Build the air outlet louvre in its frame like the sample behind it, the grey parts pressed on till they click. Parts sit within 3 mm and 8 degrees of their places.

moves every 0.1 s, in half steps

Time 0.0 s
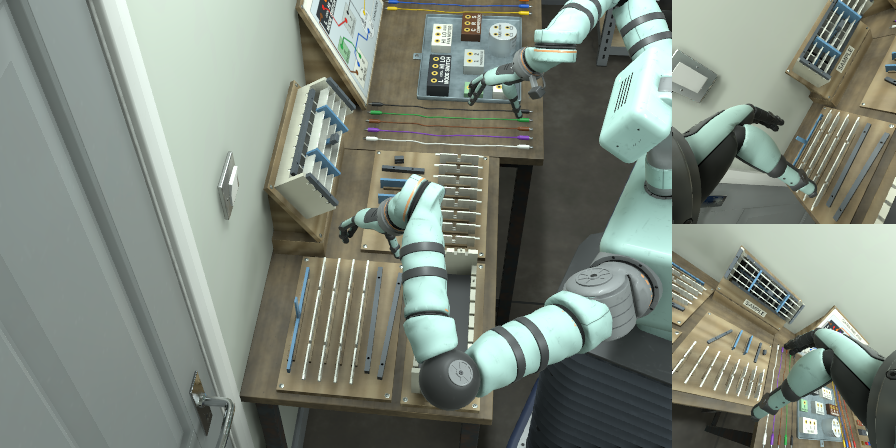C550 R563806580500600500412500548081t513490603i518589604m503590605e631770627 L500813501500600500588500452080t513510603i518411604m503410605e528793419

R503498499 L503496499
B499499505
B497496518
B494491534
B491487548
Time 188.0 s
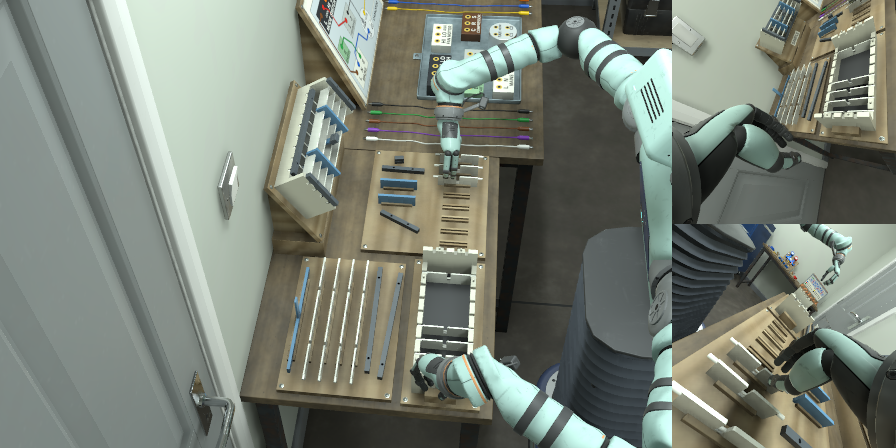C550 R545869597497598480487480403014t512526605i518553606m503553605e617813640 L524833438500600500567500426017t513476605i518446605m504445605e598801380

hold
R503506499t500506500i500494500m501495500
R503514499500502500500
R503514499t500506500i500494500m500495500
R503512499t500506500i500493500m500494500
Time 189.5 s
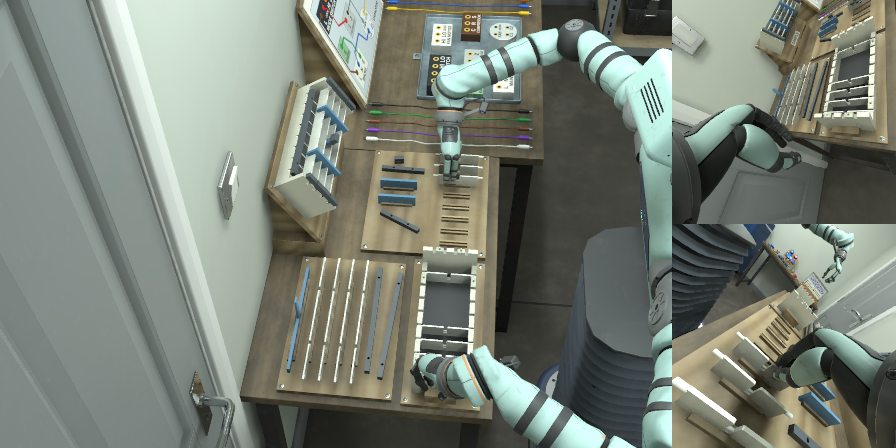C550 R545871597497598480486480403000t512536604i518544606m504546605e617814640 L524833438500600500567500426017t513476605i518446605m504445605e598801380

R501426498e500460504
R501410489
R497416462
R493438435
R490466416499500502500
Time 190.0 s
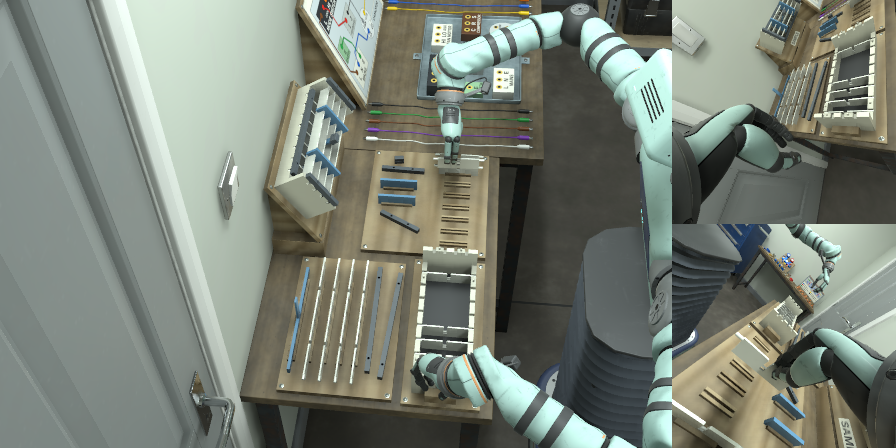C550 R544851589497598481486480403000t512536604i518544606m504546606e616805640 L524833438500600500567500426017t513476605i518446605m504445605e598801380

R489486404
R488496401499500502500
R488498401501500503500e448512475
R489498400500500504500e442510468
R489498400e441514463
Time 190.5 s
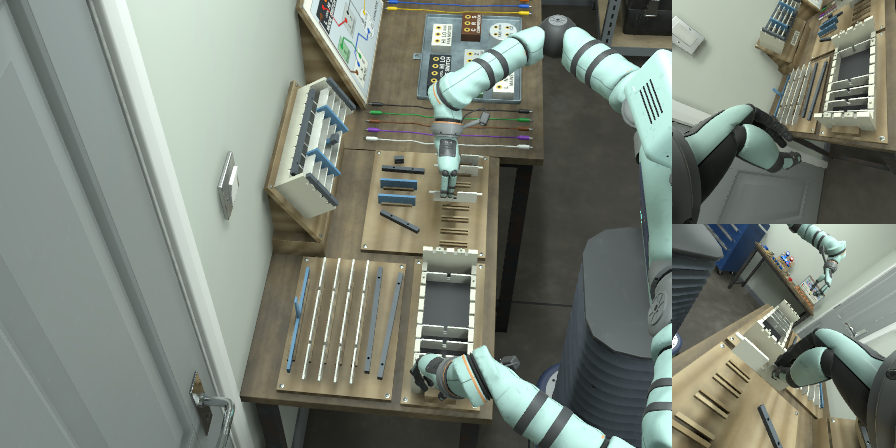C550 R540850561495598481486481403000t512536604i518544606m504546606e602808634 L524833438500600500567500426017t513476605i518446605m504445605e598801380

R488498401e439512457
R488498401498500504500e440508455
R489498400500500504500e439508448
R489498400t508539472m500483489e438508441
R488496401500500504500e441504436
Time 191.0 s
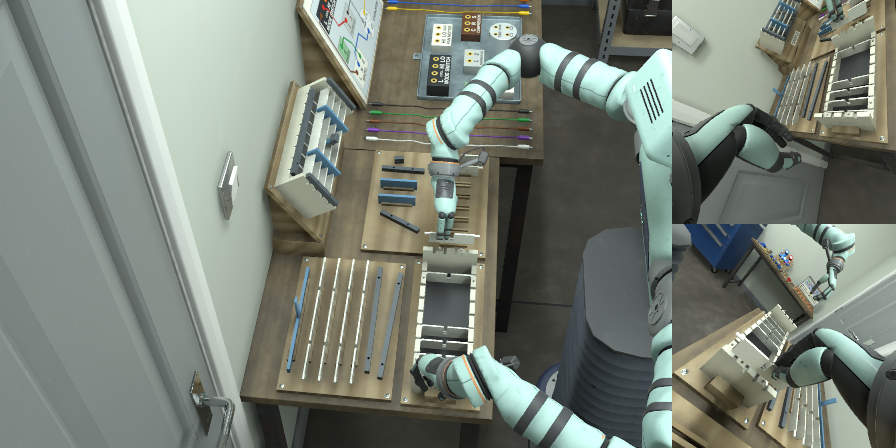C550 R536850533493598481487481403000t512536604i518544606m504546606e586810621 L524833438500600500567500426017t513476605i518446605m504445605e598801380

R488498401e443504432
R488500401e447504428
R486508405
R489532420500500504500
R493556440
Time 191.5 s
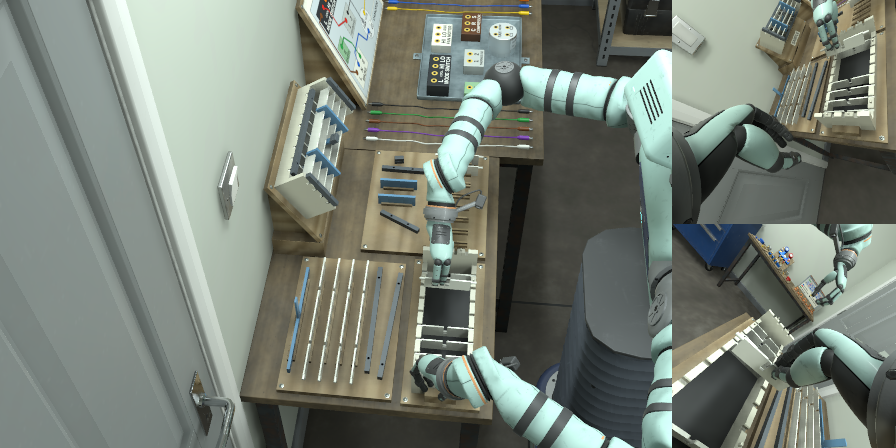C550 R531853507491598482488481403000t513536604i518544606m504545605e572812602 L524833437500600500567500426017t513476605i518446605m504445605e598801380

R496558469
R500548491
R502526501
hold
R504500502
